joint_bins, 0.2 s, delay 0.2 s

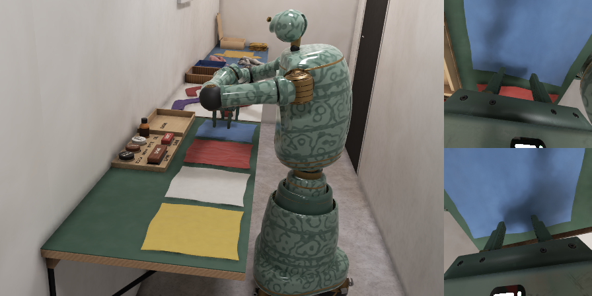R joints 71 46 -67 135 120 -130 42, 375 -173 38, 0 0 -100, 100 -5 0, 54. L joints 94 15 -88 114 120 -114 42, 394 6 57, -1 0 -100, -100 6 1, 52. Torso joints 223. Base. Camera 220 1847 674, 8 -93 -36, -99 -11 6

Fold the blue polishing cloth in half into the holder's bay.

126 127 128 128 126 128 127 126 124 126 125 128 122 130 129 121 128 128 128 128
